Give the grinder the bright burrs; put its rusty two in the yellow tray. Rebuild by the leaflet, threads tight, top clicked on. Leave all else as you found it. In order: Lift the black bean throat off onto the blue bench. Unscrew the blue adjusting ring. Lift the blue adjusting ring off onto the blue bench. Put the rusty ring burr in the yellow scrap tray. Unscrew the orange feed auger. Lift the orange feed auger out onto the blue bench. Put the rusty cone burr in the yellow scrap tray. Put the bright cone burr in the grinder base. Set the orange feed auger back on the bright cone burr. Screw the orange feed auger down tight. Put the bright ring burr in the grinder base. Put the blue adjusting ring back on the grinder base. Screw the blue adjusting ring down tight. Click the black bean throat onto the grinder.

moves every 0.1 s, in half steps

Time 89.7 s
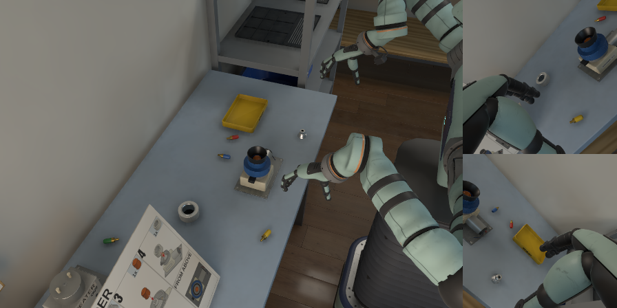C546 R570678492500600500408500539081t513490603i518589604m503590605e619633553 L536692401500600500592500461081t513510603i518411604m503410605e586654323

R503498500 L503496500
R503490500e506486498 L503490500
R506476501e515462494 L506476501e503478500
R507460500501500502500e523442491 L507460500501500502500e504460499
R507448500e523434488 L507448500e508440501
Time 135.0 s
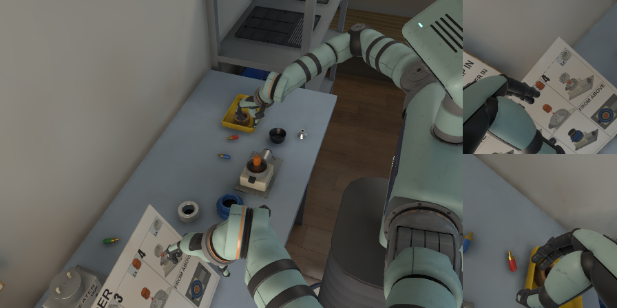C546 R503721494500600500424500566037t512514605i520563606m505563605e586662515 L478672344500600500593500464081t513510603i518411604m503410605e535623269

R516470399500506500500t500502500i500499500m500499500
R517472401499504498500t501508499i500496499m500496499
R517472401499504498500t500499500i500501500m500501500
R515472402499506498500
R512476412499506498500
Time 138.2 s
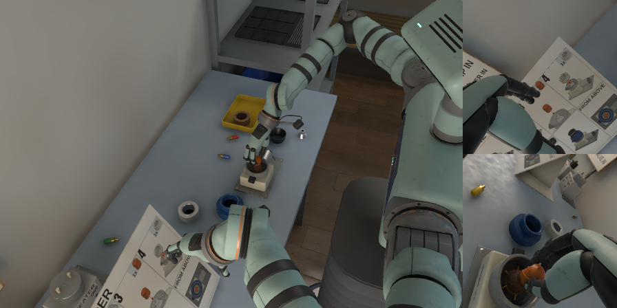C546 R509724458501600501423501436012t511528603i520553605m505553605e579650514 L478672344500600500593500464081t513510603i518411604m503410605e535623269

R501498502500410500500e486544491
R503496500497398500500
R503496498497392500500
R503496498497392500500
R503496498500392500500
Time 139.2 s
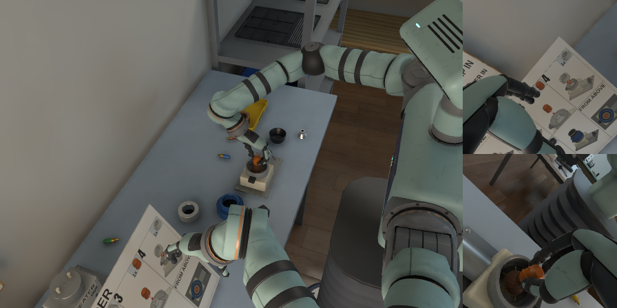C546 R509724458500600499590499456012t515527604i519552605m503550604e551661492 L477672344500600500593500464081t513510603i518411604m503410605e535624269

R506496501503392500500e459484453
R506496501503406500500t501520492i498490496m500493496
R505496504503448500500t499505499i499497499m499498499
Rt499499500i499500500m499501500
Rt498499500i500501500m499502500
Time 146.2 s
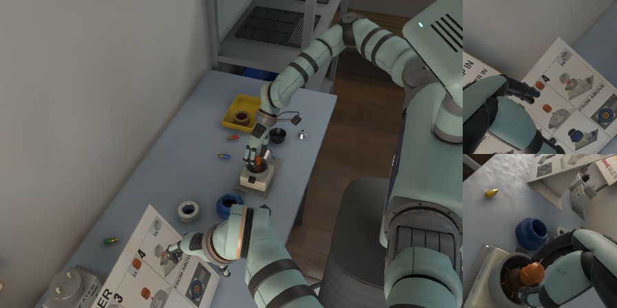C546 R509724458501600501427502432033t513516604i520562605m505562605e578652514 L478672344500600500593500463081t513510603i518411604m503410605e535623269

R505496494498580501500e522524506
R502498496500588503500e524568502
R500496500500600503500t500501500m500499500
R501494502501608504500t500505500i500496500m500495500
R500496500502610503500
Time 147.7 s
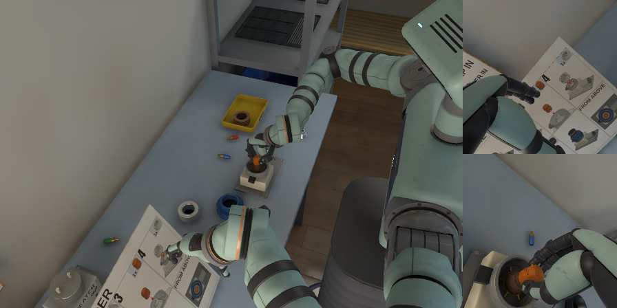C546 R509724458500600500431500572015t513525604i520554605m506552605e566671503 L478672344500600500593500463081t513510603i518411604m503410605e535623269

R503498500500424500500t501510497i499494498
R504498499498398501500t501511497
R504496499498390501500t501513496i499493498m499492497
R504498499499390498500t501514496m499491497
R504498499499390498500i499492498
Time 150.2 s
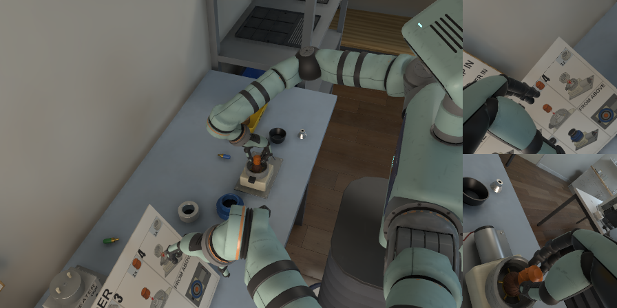C546 R509723458500600500599500515018t514522605i520554605m504552606e546660486 L478672344500600500593500463081t513510603i518411604m503410605e535623269

R501498502500592500500t499494500i500507500m500510500
R502498503500606500500t499493500i500507500m500510500
R504498502500610500500t499495500m501507500e544502550
R504496502498610501500t499498500i500503500
R502498503498610501500
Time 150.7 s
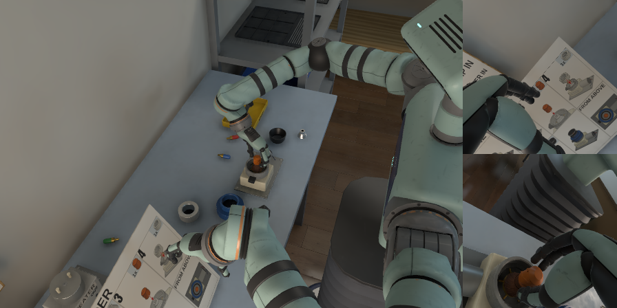C546 R509723457501600501569500427033t513516605i520561605m505562606e556661498 L478672344500600500593500463081t513510603i518411604m503410605e535623269

R502498503498610501500
R504498502501610502500t500501500
R504496502501610502500e574484547
R503498500498608501500
R501498502500606503500
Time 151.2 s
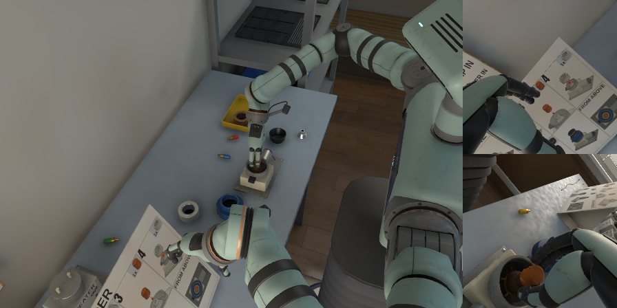C546 R509724458501600502472502404033t513517605i520562605m505562606e575658511 L478671344500600500593500463081t513510603i518411604m503410605e535623269

R503498500500604503500
R504496499498594504500
R505496496497586502500e522514506
R504496495498588501500e524560502
R502496499500600503500
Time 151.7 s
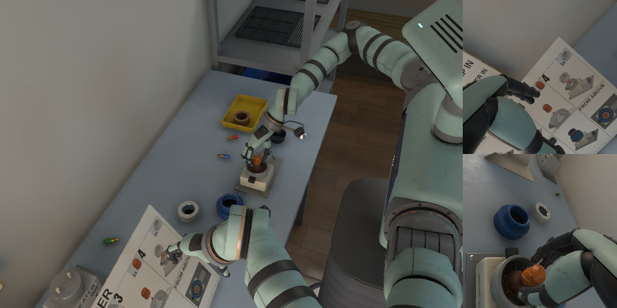C546 R510724458503600500405503470033t513517605i520562605m505562606e582658515 L478672344500600500593500463081t513510603i518411604m503410605e535623269

R500496503501608504500t500506500i500495500m500494500
R500494500502610503500
R500496497504610502500i500494500m500494500
R500496497504610502500t500505500i500494500m500494500
R499494498504584502500t500504500i500494500m500494500
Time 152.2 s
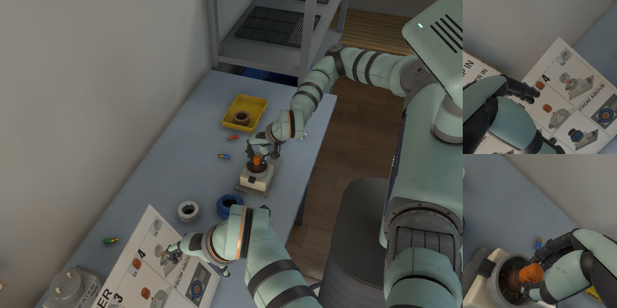C546 R509724458501600499424501565018t513524605i520555606m505554606e571672506 L478672344500600500593500464081t513510603i518411604m503410605e535623269

R499494498504540502500t500504500i500499500m500494500
Rt500501499i499498499m500498499
Rt501508498i499496499m500496498
Rt502513496i499493498m500494496
R503496500500476500500t502514496i499492498m500493497
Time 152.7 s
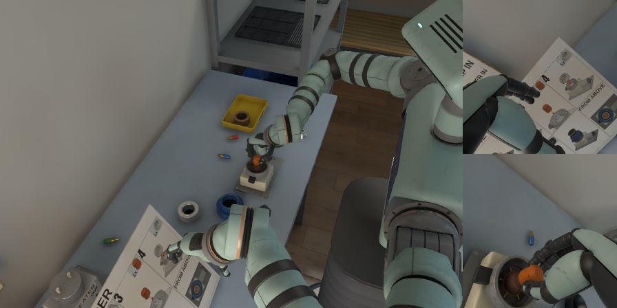C546 R509724458500600500430500571014t512526604i520553605m505552605e567673503 L478672344500600500593500463081t513510603i518411604m503410605e535623269

R503498500500432500500t502514496m500493497
R503498500500402500500
R506496501498392501500t502515495i499492498m499492497e567456545
R504498499497390500500t502516494
R504498499499388498500t502515495i498491497m499491496
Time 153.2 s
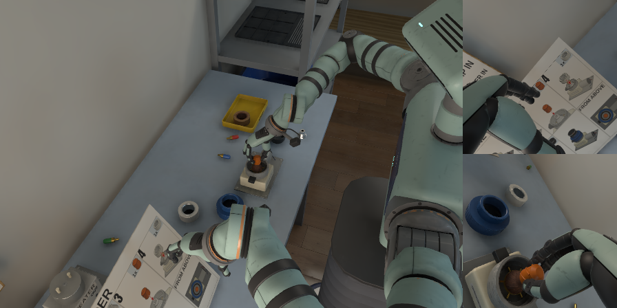C546 R509724458501600501400501496013t513527604i521553606m505552606e581665513 L478671344500600500593500463081t513510603i518411604m503410605e535623269

R504498499497392500500m500491496
R503498500497400500500
R503496500498404501500
R501496502498400501500
R503496500497394500500
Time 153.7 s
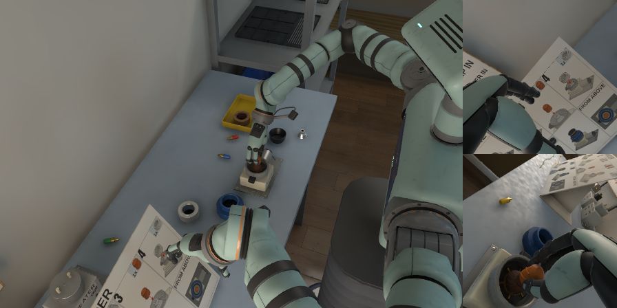C546 R509723458501600501456501410013t513527604i520553605m504552606e579657513 L478672344500600500593500464081t513510603i518411604m503410605e535623269

R504496499497390500500
R503496498498390501500
R503496498500392500500
R504496499502392499500
R504496499503390500500
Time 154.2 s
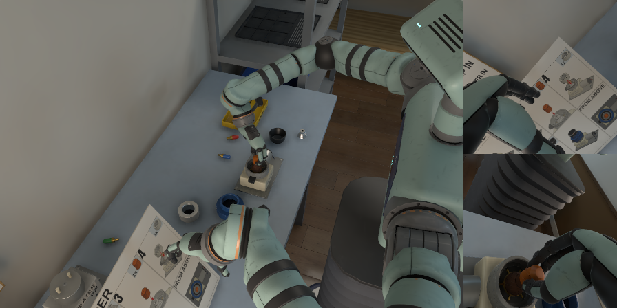C546 R509723458500600499547499412013t513526604i520552605m504552605e561663502 L478672344500600500593500464081t513510603i518411604m503410605e535623269

R504496499501390502500
R504496499502392499500e436484440
R504496499503392500500
R506496501503392500500
R504496502503406500500t500511497i499495498m500496498
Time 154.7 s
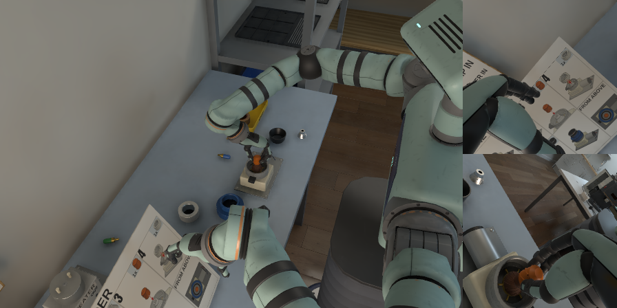C546 R509723458501600499600500504013t514525604i520552605m505551605e547661488 L478672344500600500593500463081t513510603i518411604m503410605e535623269

R503496500503446500500t500503500i500499500m500499500
Rt499499500i500501500m500501500
R504496502t499499500i500501500m500502500
R504496502501516502500t499498500i500502500m500503500
R503496500501556502500t499498500i500503500m500503500
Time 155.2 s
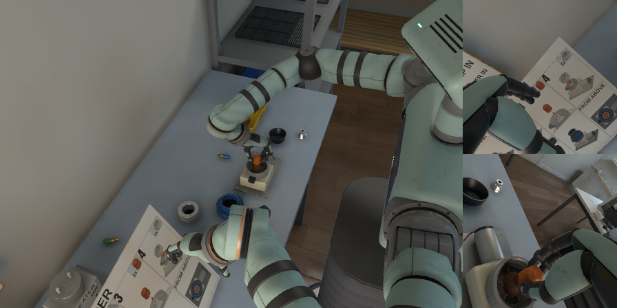C546 R509723457500600500600500509019t514522605i520554605m504553605e546660486 L478672344500600500593500463081t513510603i518411604m503410605e535623269

R503498500500592500500t499494499i500507500m500508500
R502498503500606500500t499493500i500507500m500508500
R504498505500610500500t499495500
R504498502498610501500m501503500
R504498502498610501500
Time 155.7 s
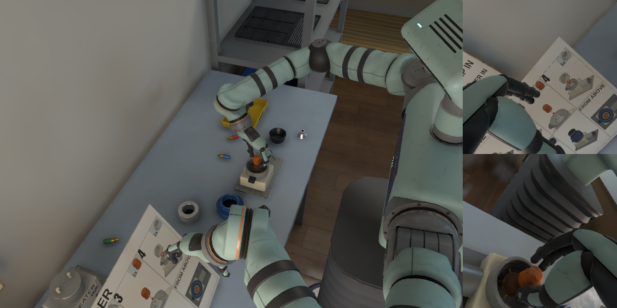C546 R509723457500600501568500427033t513516605i520562605m505562605e556662498 L478672344500600500593500463081t513510603i518411604m503410605e535623269

R502498503498610501500
R501498502498610501500
R503496500498608501500t500501500e574486547
R504496502501608502500
R504498502501610502500
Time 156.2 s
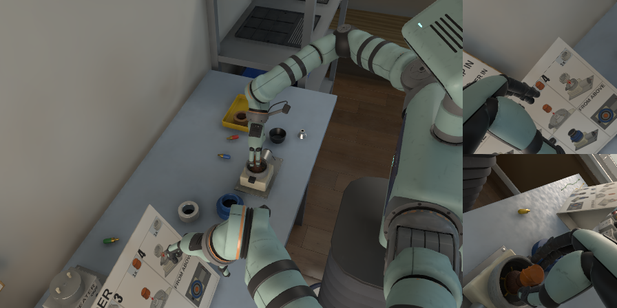C546 R509723458501600502462503407033t513517605i521562605m506562605e575659511 L478672344500600500593500463081t513510603i518411604m503410605e535623269

R503498500500608503500
R503496498498600504500
R504496495497592502500e527524507
R504496495498596501500
R502496499502604503500t500502500i499498500m500498500
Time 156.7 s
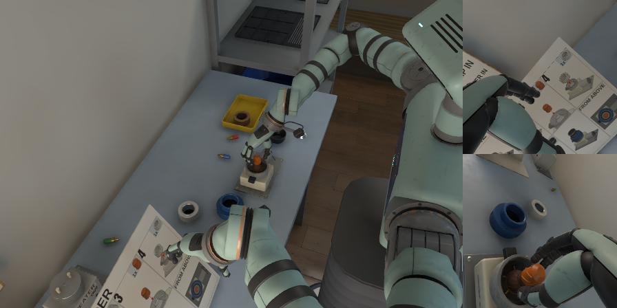C546 R510724458503600500403503477032t513517605i520562605m506562605e583660514 L478672344500600500593500463081t513510603i518411604m503410605e535623269

R500496500502610506500t500506500i499494500m500495500
R500496500501610504500m500495500
R499494498502610503500t500505500i500494500m500495500
R499494498504606502500t500505500i500494500m500495500e422530448
R500494497504570502500t500504500i500494500m500495500
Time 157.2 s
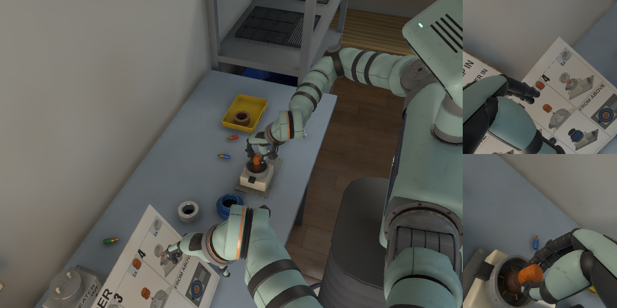C546 R509723458500600499427501568018t513524605i520554606m506555605e570672505 L478672344500600500593500464081t513510603i518411604m503410605e535623269

R502496499504528502500t500505500i500499500m500494500
Rt500501499i500498499m500499499
Rt501507498i499495499m500497499
R503496500500496500500t502512496i499492498m499495497
R503498500499464498500t502513497
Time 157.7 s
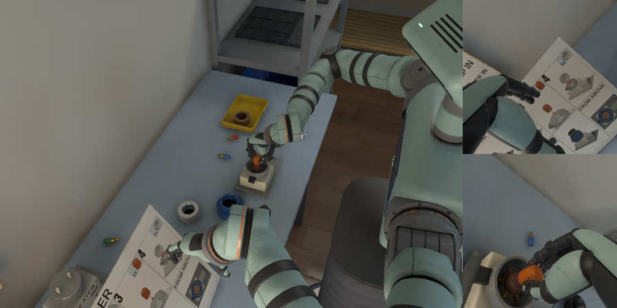C546 R509723458500600500431500572015t513525604i520553606m505552605e567672503 L478672344500600500593500463081t513510603i518411604m503410605e535623269

R503498500499420498500i499492498
R503496500500396500500t501514496i499491497m500495498
R504496502498390501500t501515495i498490497m500494498
R504498499498390501500t501516494m500493497e550448535
R504498499498390501500
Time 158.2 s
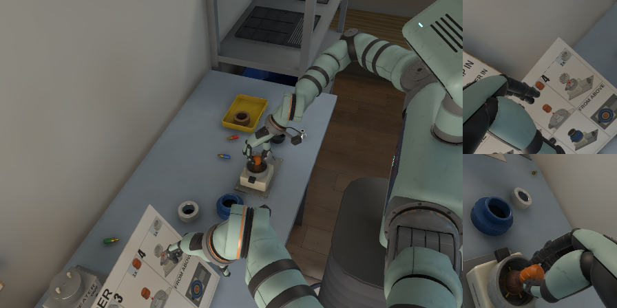C546 R509723458501600501402502479013t513527604i520553606m504553605e582664513 L478672344500600500593500463081t513510603i518411604m503410605e535623269

R503498500497396500500t501515495i498489496
R503496500497404500500m501491497
R501496502498406501500
R501498502498400501500
R503496500497394500500
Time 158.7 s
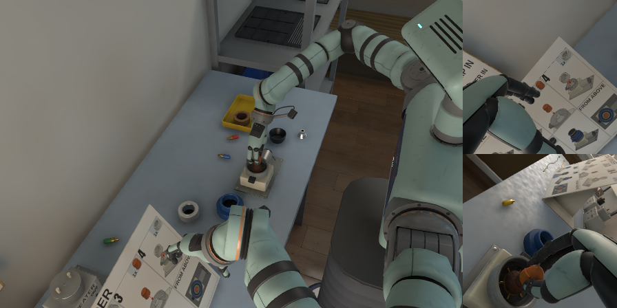C546 R509723458500600501451501413013t512527604i521552606m505553605e578657513 L478672344500600500593500464081t513510603i518411604m503410605e535623269

R503496500497390500500
R502496499498390501500
R503496498500392500500
R503496498502392499500
R504496499502392499500t504516495i498491497
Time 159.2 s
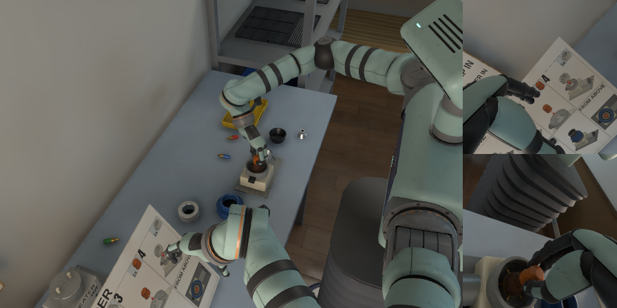C546 R509723458500600499559499420013t511526604i521551605m505552605e560663501 L478672344500600500593500464081t513510603i518411604m503410605e535624269

R504496499503392500500
R503496500503392500500e440484442
R503496500503392500500
R503496500503390500500
R503496500503412500500
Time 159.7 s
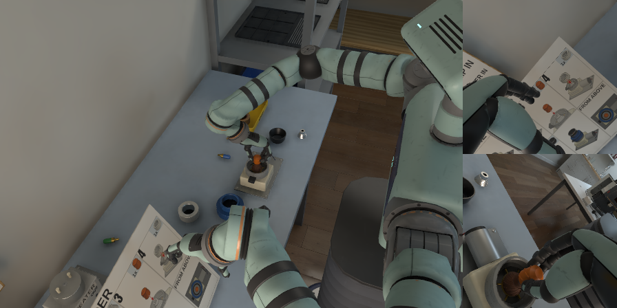C546 R509723457500600499600500508013t513525605i521551605m506551605e547660488 L478672344500600500593500463081t513510603i518411604m503410605e535623269

R503492500503456500500
R504492502
hold
Rm499494497
hold
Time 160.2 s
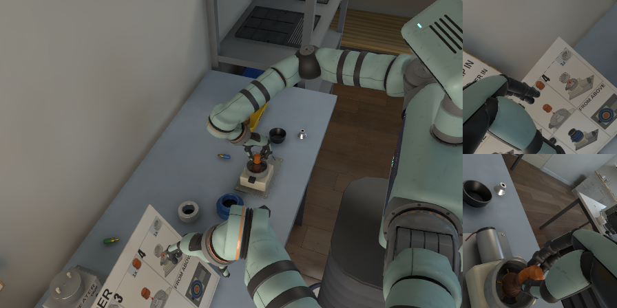C546 R509722458500600500598500519013t514525605i521551605m505551605e546659486 L478672344500600500593500463081t513510603i518411604m503410605e535623269

hold
R503486500500510500500
R503474500500520500500
R501474502500528500500
R501478502500534500500
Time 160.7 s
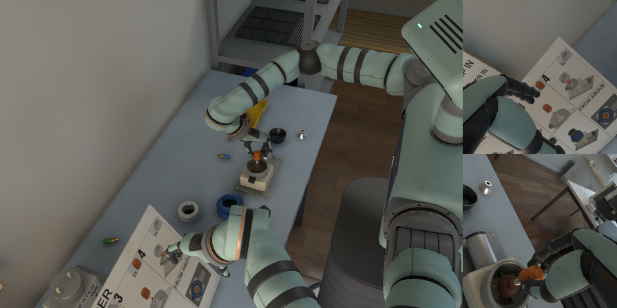C546 R509718457500600500600500502013t514526605i521551605m504551605e546656487 L478672344500600500593500463081t513510603i518411604m503410605e535623269

R498478501500538500500
R494480502500538500500
R487488499500536500500
R482496499498536501500t501517494
R479502498498536501500
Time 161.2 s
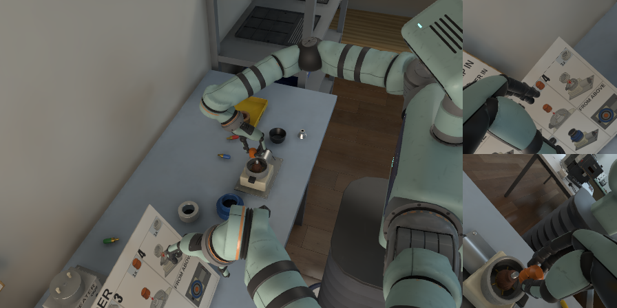C546 R506715457500600500596500470013t513526605i521551605m504551605e546655489 L478672344500600500593500463081t513510603i518411604m503410605e535623269

R479508498500536500500
R479510498500534500500
R480512500501534502500
R480512500501534502500
R480510500500532503500
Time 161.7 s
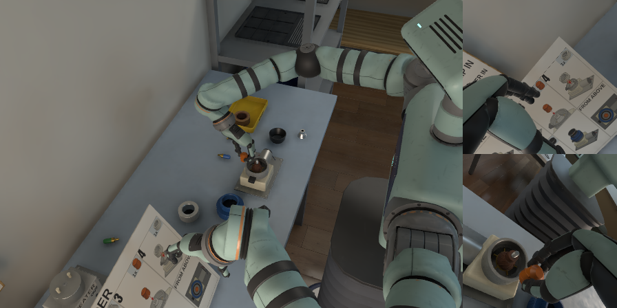C546 R498719456501600500579500438013t513526604i521552606m504552605e545658486 L478672344500600500593500463081t513510603i518411604m503410605e535623269

R480510500500532503500e501526494
R480510500500532500500e503534490
R482510499500530500500e500530490
R482512499500530503500e500526493
R479512498500530503500e500524490
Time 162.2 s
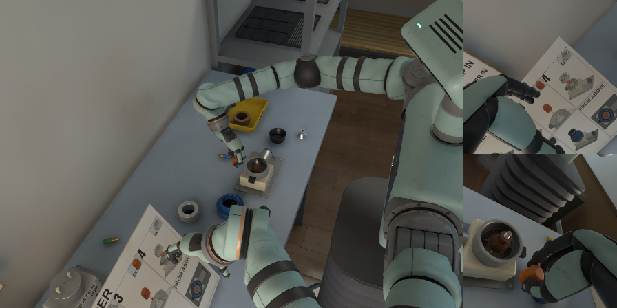C546 R492723456500600500557500418013t513526604i521552606m504552605e546665485 L478672344500600500593500463081t513510603i518411604m503410605e535623269

R479510498501528502500e498518487
R482510499500526500500
R482510499500526500500
R480510500500526503500t500516494i497490496m501494497
R480510500500526503500
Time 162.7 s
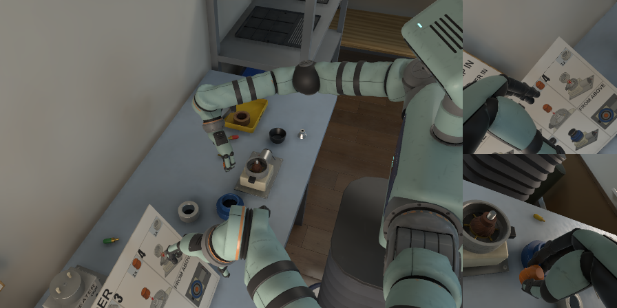C546 R486726455501600500536500407013t513526604i520552606m505552605e545669482 L478672344500600500593500463081t513510603i518411604m503410605e535623269

R482510499501524502500
R483510497501522502500
R484508499500522500500
R487508499500522500500
R490508500501520502500
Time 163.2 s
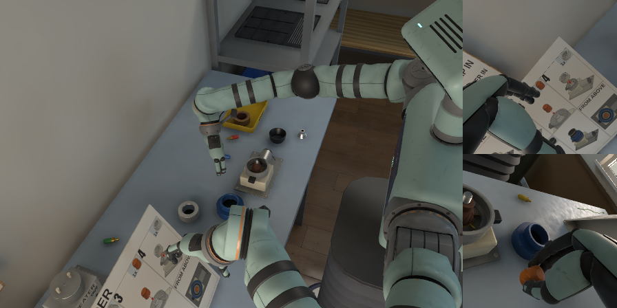C546 R481730455501600500515500401013t511526604i520552605m505552605e545670479 L478672344500600500593500463081t513510603i518411604m503410605e535623269

R492508499500518503500
R493506500498518501500
R496506501500518500500t503516495
R497508500501516502500
R497508500500516503500
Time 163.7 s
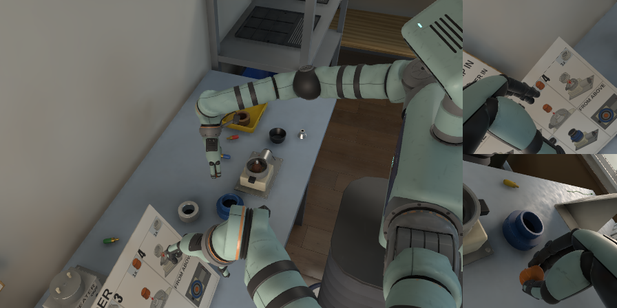C546 R478733454500600500498500400013t512526604i520552605m505552605e546672481 L478672344500600500593500463081t513510603i518411604m503410605e535623269

R498506501498516501500
R501506502500516500500
R501508502500514500500
R500508500500514500500
R500508500500514500500
